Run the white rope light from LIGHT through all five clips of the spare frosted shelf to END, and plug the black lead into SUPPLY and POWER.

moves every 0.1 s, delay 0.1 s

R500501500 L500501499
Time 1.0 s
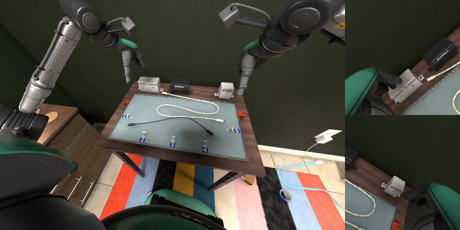C551 R551555326501600499530500595096t515488623i521606624m504606625r487607622l472604602e609540257 L460560357499600500471500404096t515512623i521394624m504394625r487393622l472396602e397561290 E517543

R500505500 L500505500
R500513501e503499501 L500513501e503510505
R500522501499500500500e505504503 L500522501499500500500e503520507
R501527501e505512505 L500527501e503526508
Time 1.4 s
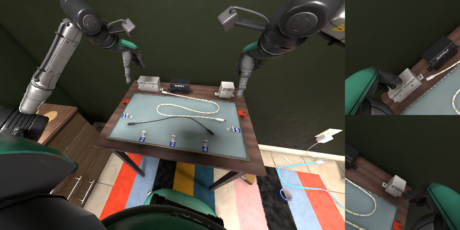C551 R551557326501600499530500595096t515488623i521606624m504606625r487607622l472604602e609538256 L460561356499600500471500404096t515512623i521394624m504394625r487393622l472396602e397560289 E517543

R501522501e505513505 L500522501500500500500e502523508
R500515499501500500500e503510506 L499515499e502519509
R499504497e502502504 L499506497501500500500e501509507
Re500495502 L499499498
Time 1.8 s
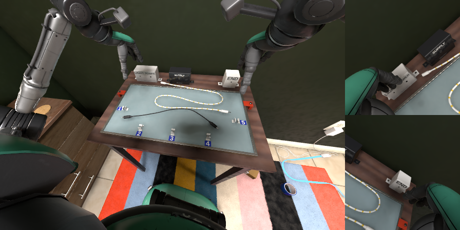C554 R550554321500600499530501595096t515488623i521606624m504606625r487607622l472604602e610533253 L458558351499600499472499404096t515512623i521394624m504394625r487393622l472396602e396560286 E517543

hold
hold
hold
hold
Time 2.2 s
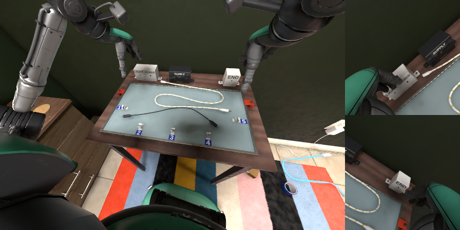C554 R549552321501600499530500596096t515488623i521606624m504606625r487607622l472604602e610532254 L458557351499600500471500404096t515512623i521394624m504394625r487393622l472396602e396560286 E517543

B505498506
B513493517
B522489528
B526487534
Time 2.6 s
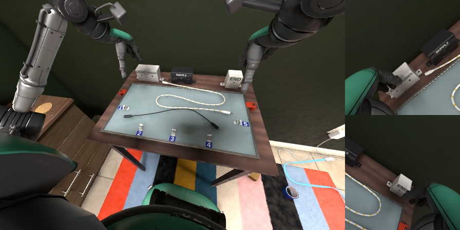C554 R550552321501600500530500595096t515488623i521606624m504606625r487607622l472604602e611533252 L458557351500600501471500404096t515512623i521394624m504394625r487393622l472396602e397560287 E517543

B526488533
B520491525
B510495513
hold
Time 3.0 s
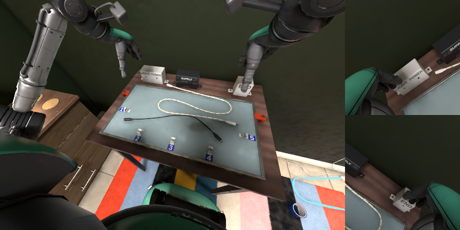C554 R549553321500600499530501595096t515488623i521606624m504606625r487607622l472604602e609532251 L458557351499600500471500404096t515512623i521394624m504394625r487393622l472396602e395560285 E517543

hold
hold
hold
hold
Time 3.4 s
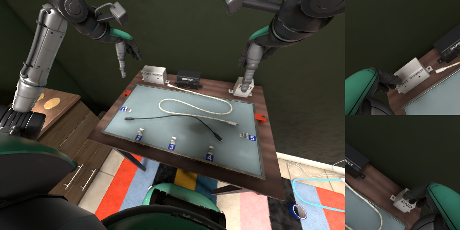C554 R549553321501600499530500595096t515488623i521606624m504606625r487607622l472604602e610533254 L458557351500600500471500404096t515512623i521394624m504394625r487393622l472396602e396560287 E517543

L500502500
hold
hold
R500501500
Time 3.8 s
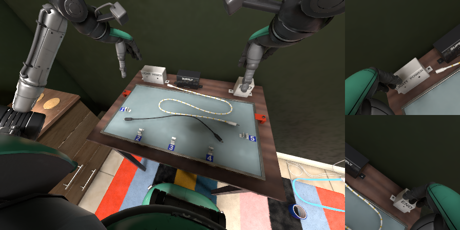C554 R549553321500600499530501595096t515488623i521606624m504606625r487607622l472604602e610533253 L458557351499600500471500404096t515512623i521394624m504394625r487393622l472396602e396560286 E517543

hold
R500501500 E495497
E475488
E449476
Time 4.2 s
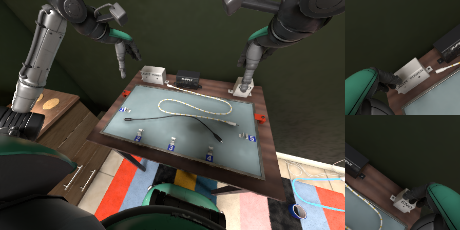C554 R549553321500600499529501596096t515488623i521606624m504606625r487607622l472604602e610533254 L457557350499600500472500404096t515512623i521394624m504394625r487393622l472396602e395560285 E517543

E432468
E437470
hold
hold
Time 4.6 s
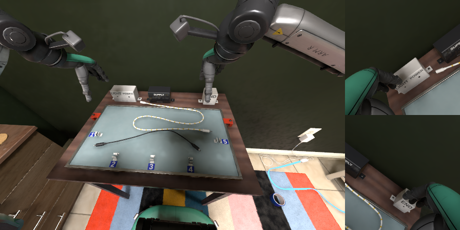C547 R524555329501600499505501600096t515488623i521606624m504606625r487607622l472604602e600535279 L428559335499600500496500400096t515512623i521394624m504394625r487393622l472396602e384563256 E502536

hold
hold
hold
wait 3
Li499500500m500513500r500505501
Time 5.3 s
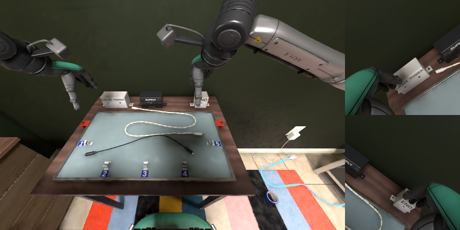C546 R520555329501600499501501600096t515488623i521606624m504606625r487607622l472604602e598535282 L424560331499600500500500400096t515512623i521394624m504394625r487393622l472396602e383563251 E500535

Li497500500m500539491r500528499l501515506
Li495500500m501556468r501560478l505546502
Li495500500m502546454r502559452l507563478
Lm502523460r504534448l506547454
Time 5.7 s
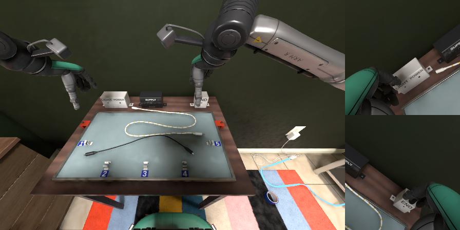C546 R520555329501600499501501600096t515488623i521606624m504606625r487607622l472604602e598535282 L424560331499600500500500400078t515512623i517395624m505444605r486441611l474428608e383563251 E500535

Lm501506479l503519458
Lr500500488l501500477
Lr500500497l500499494
Lm500500499l501500498
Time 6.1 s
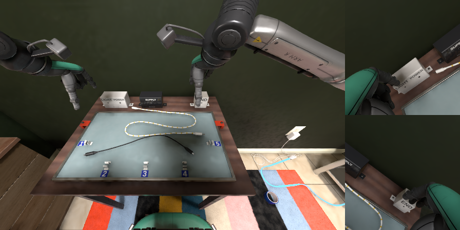C546 R520555329501600499501501600096t515488623i521606624m504606625r487607622l472604602e598535282 L424560331499600500500500400072t515512623i515395624m506456575r490460567l479461561e383563251 E500535

Lr500500499l500500499
hold
Ll500500499
Rm500499500
Ri498500500m500485500r500492501l500499501
Ri496500500m500453485r500462496l502480507
Ri495500500m501445465r502437471l505448498
Rm502458453r502446450l507438471
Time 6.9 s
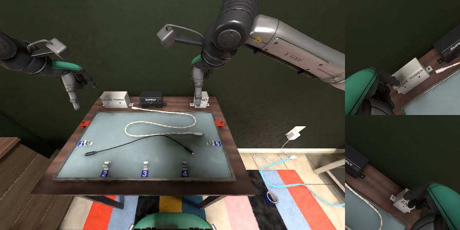C546 R520555329501600499501501600093t515488623i519606624m504586624r487593623l472599605e598535282 L424560331499600500500500400072t515512623i515395624m506456574r490460566l478461560e383563251 E500535

Ri498500500m502482464r502473451l505459452
Rr501495473l502486462
Rl500500482
Rr500501497
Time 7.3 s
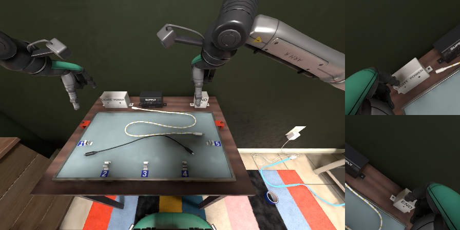C546 R520555329501600499501501600072t515488623i516605624m506544576r490540569l478538565e598535282 L424560331499600500500500400072t515512623i515395624m506456574r490460566l478461560e383563251 E500535

Rl501500498
hold
hold
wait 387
R503504500499507502500t500502501i500498501 L504496499511505508500t500498501i500508502
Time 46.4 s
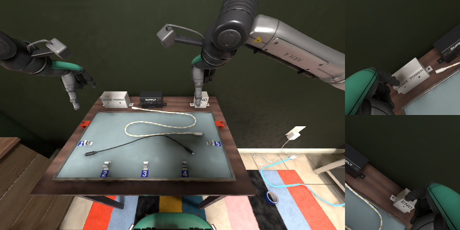C546 R520555329501600499501501600072t515488623i516605624m506543575r490540566l479539560e598535282 L424560331499600500500500400072t515512623i515395624m506456574r490460566l478461560e383563251 E500535

R507507499497515503500t500507501i500493501 L507490501522510515500t500493502i500513502
R510509499495521505500t500512501i500488501e498493501 L509488512528512516500t500488501i500516501
R512511499494525506500t500514501i500488500e500484499 L508489525531513513500t500487501i500512500
R513512500494528506500e502476497 L507491529531514511500t500490500i500510500
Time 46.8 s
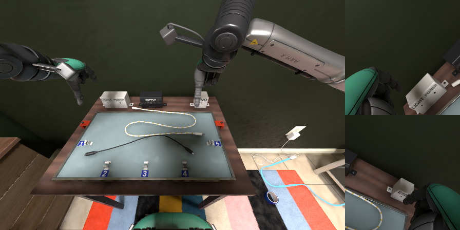C546 R523558329494600495523506597058t515495624i515594626m506543575r490540566l479539560e598535283 L426555336483593531484529406056t515504625i515410626m506456574r490460566l478461560e381563246 E500535

R513512499494528506500i500492490e501472496 L507492527531514511500i500512500
R512512498494528506500t500501497i500488483e502478496 L508492520530514512500t500497498i500512500
R513512499494528506500t500504493i500489484e499480497 L509494512529515513500t500492499i500511500
R513512499494529506500t501510486i501491491e499482497 L510496504527515514500t500489500i500512500
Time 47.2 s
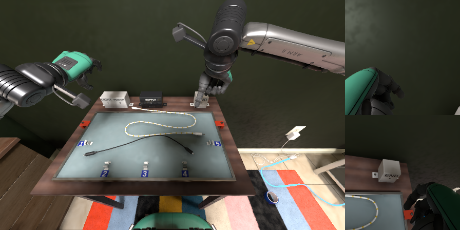C546 R528563328482598491559518579042t515505624i516580613m506543575r490540566l479539560e599527281 L430550348479568571459559431040t515495624i515424626m506456574r490460566l478461560e381568238 E500535

R512512498494529505500t500510484i501490498e501487497 L510498498527514514500t500488500i500505500
R511513498494528505500t501510488i501495500e499488498 L510500492527514514500t500489500i500506500
R510513498494528504500t501510494i501495500e498490499 L509503487525514513500t500490500
R509512498495529504500t501510498e497488499 L507504484522518507500t500490500
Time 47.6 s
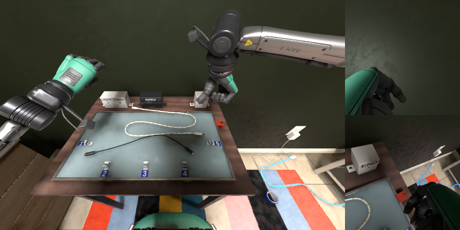C546 R533567328471595493584529546024t516517607i517570608m506543575r490540566l479539560e600522279 L435547347486532594434567467022t515481624i515432626m506456574r490460566l478461560e384575226 E500535

R507513497495529503500t500502499i501494498m500500499r500500499l500501499e496489500 L506505484519522502500t500497499i500507498
R505515497495529502500t499497500i500499500r501500500e494495503 L505510493516521511500t501487497i502516495m500500498r500499498l500499498
R504515498495529501500t500499500e492498505 L505512504515516525500t500497500i500499500m500500501r500499500l501500500
R502516498494528500500t500503500e492494504 L505514511514514532500t500493499i500503499m500500499r500500499l501500500
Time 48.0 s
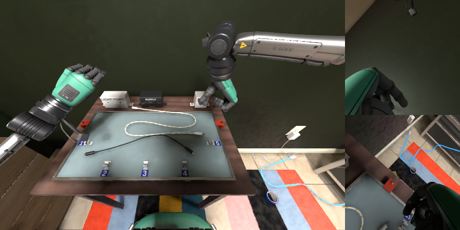C546 R535572327466594500594534505019t516521606i518567607m506543574r490540566l479539559e598519280 L439549342512506599420560506005t516470623i516444623m506456573r490460565l478461559e383574219 E500535

R501516497494528500500e491495504 L505516512513515533500t499504501i498491502m500500501r500500501
R499515497495528499500t500503499i500496498r499500499e491499506 L504517512512516532500t499502501i499495501e488461531
R499515497495527498500t501501500i500500499r499500500 L503517512511517531500r500500501e495474531
R497516497495527497500t501501500i500501500 L503520512509518530500e502490532
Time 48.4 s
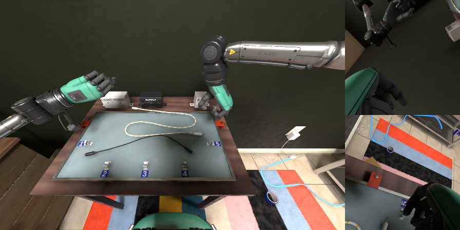C546 R536579326468594507588532464014t517525606i517566607m506543574r490540566l479540559e595519282 L442555347533497594406513533010t515471624i515436625m506456574r490460566l479461559e376559230 E500535

R495517496494528497500m500500501 L503523513507518529500
R493516497494528496500t500501500 L504525514505519528500
R493518497494528495500 L504527514504521529500
R492517497494528495500 L504527514502522531500
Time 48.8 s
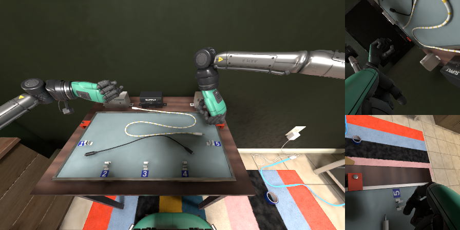C546 R534585325477597510567523430014t518526606i517568608m506543575r490540566l479540559e590523286 L444565352557507582422472556011t515472624i515435625m506456574r490460566l479461559e379559244 E500535

R491518497493528495500 L504528515499523535500
R491518497493528495500 L505530516496524539500
R492518497494528495500 L507532518494525544500
R492518497494528495500e492505504 L508535518491525549500
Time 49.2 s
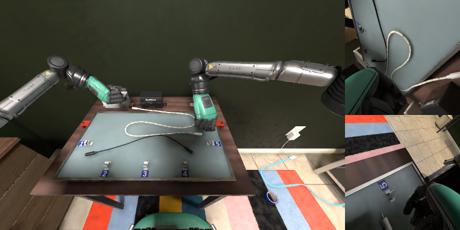C546 R530593323489599508534511407014t517527606i517568608m506543575r490540566l479540559e584528289 L445579358569542559468445577011t515472624i515435625m506456574r490460566l479461559e390558265 E500535

R492517498493528495500 L509536518489524553500
R493515498494525495500 L509532516489519549500
R494513498496520496500 L509526513492513542500
R496508498498511498500 L506517507496507527500
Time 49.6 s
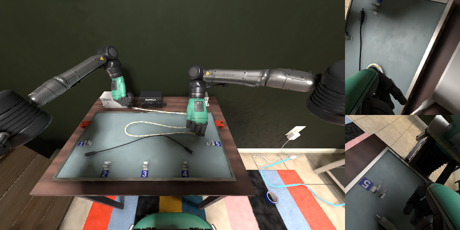C546 R528599322499600501497501400014t517527606i517568608m506543575r490540566l479540559e581532291 L447595364536588530530458586011t515472624i515435625m506456574r490460566l479461559e415547289 E500535

R498503499499504500500
hold
R499501500500500500500
R500501500
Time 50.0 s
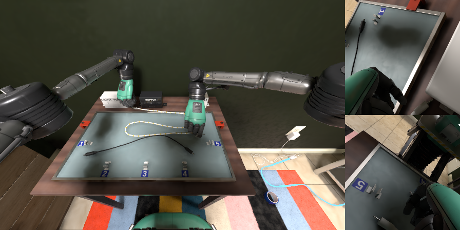C546 R527600322500600500490500400014t517527606i517568608m506543575r490540566l479540559e581533291 L447597365522594527540466585011t515472624i515435625m506456574r490460566l479461559e427545293 E500535

L502502500
L502502500
R501501500 L502503500
L502503500
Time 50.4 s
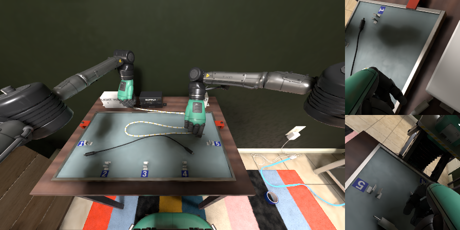C546 R527600322500600500490500400014t517527606i517568608m506543575r490540566l479540559e580533291 L448598365523594527540466585011t515472624i515435625m506456574r490460566l479461559e427545293 E500535

hold
R500502500
hold
R500502500 L500502500500500501500t500498500i500501500
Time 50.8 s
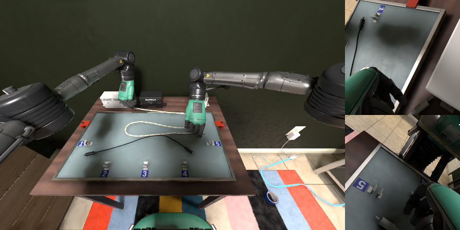C546 R527600322500600500490500400014t517527606i517568608m506543575r490540566l479540559e581533291 L448598365523594527540466585011t515472624i515435625m506456574r490460566l479461559e428545293 E500535

R502509500 L499510503499503503500t501495499i501502500
R505518501 L498519507498506506500t500499500i500500501
R505521502 L499521506498505505500t500496499i500503499
R503517501 L500518503499503503500t500501500i499500500
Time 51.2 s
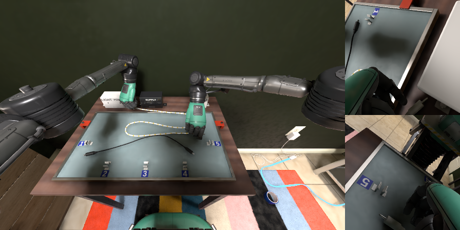C546 R529605323500600500490500400014t517527606i517568608m506543575r490540566l479540559e581535291 L448603366519595524546470583008t515469624i516436626m506456574r490460566l479461559e433546294 E500535

R500512500 L499513501
R499508500 L499509500
hold
hold
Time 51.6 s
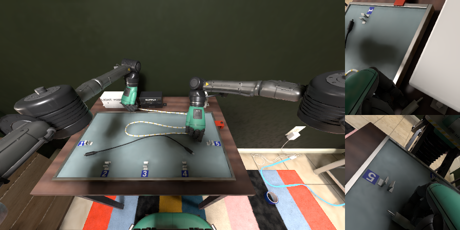C546 R529609323500600500490500400014t517527606i517568607m506543575r490540566l479540559e580538292 L447607367518596523548471583007t515469624i516439625m506456574r490460566l479461559e438547295 E500535

L500505501i499497501
Ri500500501 Li499496501
Li499495501
Rt500502500i500498501 Lt500499500i499498501
R500503501t500505500i500495500 Lt500496500i500501501
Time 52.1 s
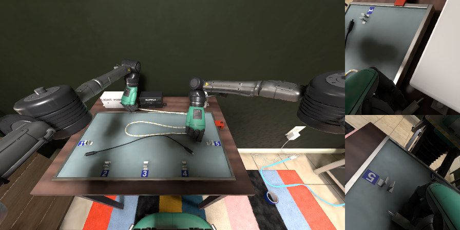C546 R529609323500600500490500400014t517527606i517567607m506543575r490540566l479540559e580538292 L447607367518596523548471583007t515469624i516439624m506456574r490460566l479461559e438547295 E500535

hold
Ri501495500 Lt500496501i500503501
Ri500496500 Lt500501500i500503500
Rt500501500i500496500 Lt501490497i501509497m500500499r500500499
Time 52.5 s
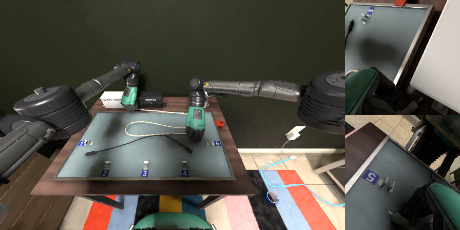C546 R529609323500600500490500400007t518531606i518563607m506543575r490540566l479540559e580538292 L447607366517596523548471583003t515467624i516441625m506456574r490460566l479461559e438547295 E500535

Rt500502500i500496501 Lt503476490i504520490m500500497r500500497l500500498
Rt500503500i500496501 Lt505465483i506528484
Rt500503500i500496500 Lt504467484m500500497r500500497l501500497
Rt500501500i500499500 Lt505467484i505527485m500500497r500500497
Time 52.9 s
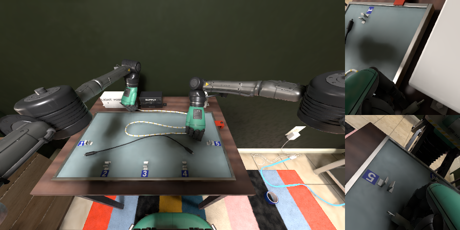C546 R529609323500600500490500400003t517533606i518559608m506543575r490540566l479540559e580538292 L447608366518596523548471583000t515465624i517445624m506456572r490460564l479461558e438547295 E500535

Rt501505497i501494497m500500498r500500499l500500499 Lt504476489i503519491m500500497r500500497l501500498
Rt501512493i502488493m500500497r500500497l500500498 Lt504484494i502512495m500500497r500500497l500500498
R500503501t502518489i503483489m500500497l501500497 Lt504489496i501507497m500500497l500500498
Ri503485490m500500497r500500497 Lt502500501i498494502m500500506r499499504l499499504
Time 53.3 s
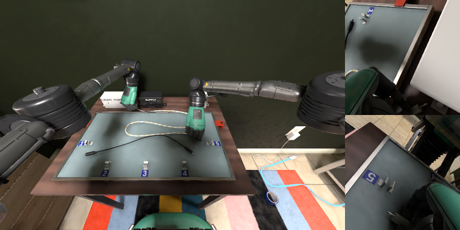C546 R529609323500600500490500400001t518535605i518558607m506543573r490540565l478540558e580538292 L447607367518595524548471583000t513459622i519451622m506456568r490460561l479461555e437547295 E500535

Rt502517491i503484491m500500497r500500497l501501498 L500504501t502502501i498493502m500500506l499499504
Rm500500497l500500498 L500500500t502507502i498490503m500500506
Rm500500497r500500497l500500498 L500495499t502510502i498490502r500500502l500500501
Ri503483490m500500497l500500498 L499490498t501510502i498492501
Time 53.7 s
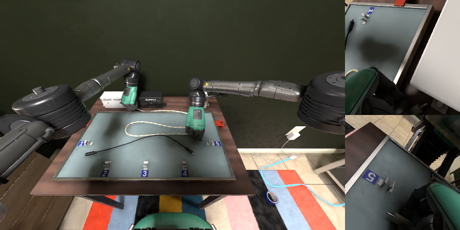C546 R529609323500600500490500400000t517536605i520557607m506543569r490540561l479540555e580538292 L448607367518596523548471583000t514462623i517444625m506456573r490459564l478460558e437547295 E500535

Rt503516491m500500497r500501497l500501498 L500489498r500500501
L500491499t500502500r500500501l501501501
Rm500500497r500501498l500501498
L500500500
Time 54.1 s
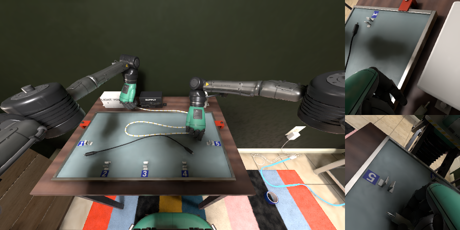C546 R529609323500600500490500400000t517536605i519557607m506543566r490541558l478541553e580538292 L447602366518596524548471583010t515471625i515437626m506456574r490459565l478460559e434545295 E500535

hold
Rm500501499r500501499
L500501500
hold
R499500500m500501500r500501499 L500500499
R499495500 L500498496
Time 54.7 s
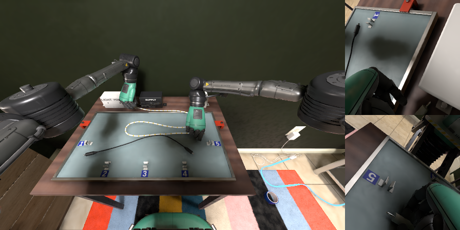C546 R529609323500600500490500400000t517536605i519557607m506544563r490542557l478541551e580538292 L447602366518596523548471583010t515471624i515436626m506456574r490460566l479461559e433545295 E500535

R502481501505499500500 L500496491
R507460503514499499500 L500494487
R512444503522498498500 L501491485500503500500e477492495
R515437503526498498500 L503489483500507500500e476487494
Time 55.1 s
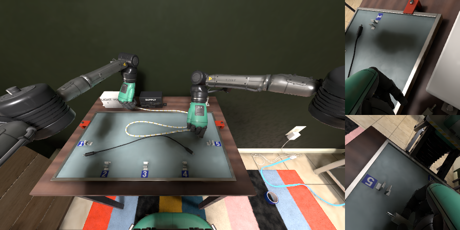C546 R530601323501600509491509401000t517536605i518557608m506545563r490542556l478541551e585532289 L448600362518596524548471583010t515471624i515436626m506456574r490460566l479461559e427546293 E500535

R520436504527497498500 L506490483501511500500e478485494
R529440506525497499500 L508492486501514499500e483485495
R539447508520497499500 L510493488500517499500e488484496
R550456508514497499500 L511494489500518499500e491483498
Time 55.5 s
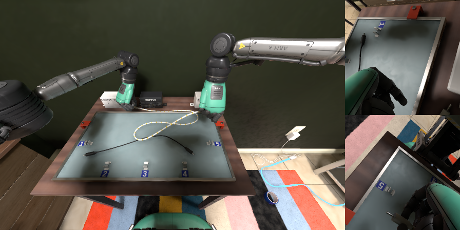C546 R539574327502589545496545411000t517536605i518557608m506545563r490542556l478541551e600517278 L450595356521595522559469574010t515471624i515436626m506456574r490460566l479461559e418541291 E500535

R557461509510496499500 L510494491501518500500e492482497
R559464509508496500500 L510494491501518500500e493483497
R561467508508497500500t503516492i504483488r499501500 L510494490500518499500
R564473506507498499500 L510495490500518499500
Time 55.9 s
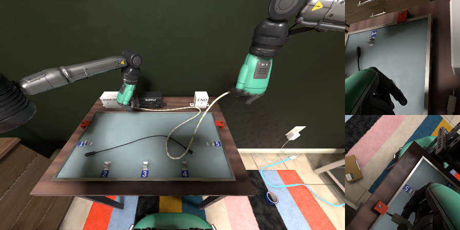C546 R561555331498580560500560420000t517536605i518557608m506545563r490542556l478541551e613515263 L455592352527595517577468556010t515471624i515436626m506456574r490460566l479461559e414535289 E500535

R567477504507499499500e518504469 L510493491501517499500
R568483502506500499500 L510494491501517499500
R569486500506500500500 L511494491501518499500
R570487500505500500500 L511494491501518500500
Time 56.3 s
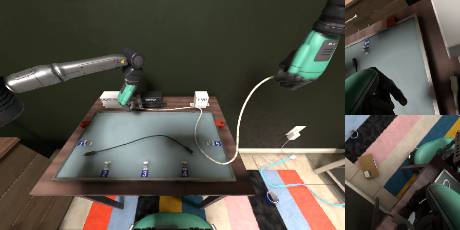C546 R588544333497573568502568427000t517536605i518557608m506545563r490543556l478541551e621518250 L459589347532594511588467534010t515471624i515436626m506456574r490460566l479461559e412533288 E500535

R565489500505501499500 L510494491501516500500
R554491500504501499500 L508495493501513499500
R537495500503500500500 L505497495500510499500
R517498501
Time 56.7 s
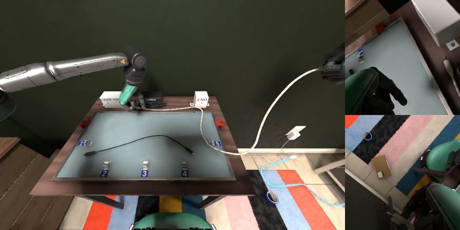C546 R615539333497568573502573432000t517536605i518557608m506545563r490543556l478541551e625523241 L463586344534594505593466512010t515471624i515436626m506456574r490460566l479461559e410531287 E500535

hold
R500501501500501499500
hold
hold
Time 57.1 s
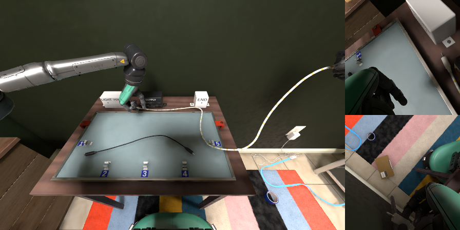C546 R619538333497567574502574433000t517536605i518557608m506545563r490543556l478541551e626524241 L464586343534594503594466508010t515471624i515436626m506456574r490460566l479461559e410531287 E500535

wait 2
R499502500 L499501500
L498501500
R499501499
hold
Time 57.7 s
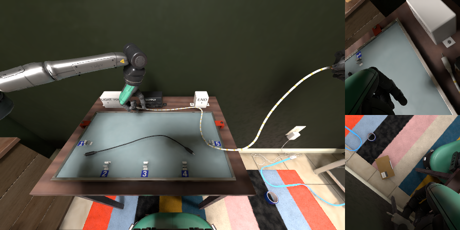C546 R619538333497567574502574433000t517536605i518557608m506545563r490543556l478541551e626524241 L464586343534594503594466508010t515471624i515436626m506456574r490460566l479461559e409531287 E500535

hold
R500501500
Lt500503501i500495501
Lt500514502i499483502
Lt499528501i499471501
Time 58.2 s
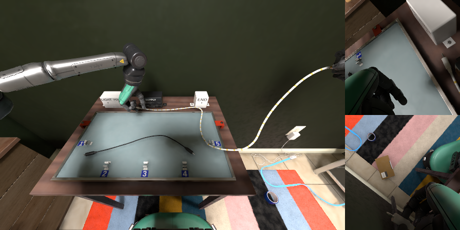C546 R619538333497567574502574433000t517536605i518557608m506545563r490543556l478541551e626524241 L464586343534594503594466508013t515472625i515434626m506456574r490460566l479461559e409531287 E500535

Lt500535498i500469498
Lt500528497i501475496
Lt501516497
hold
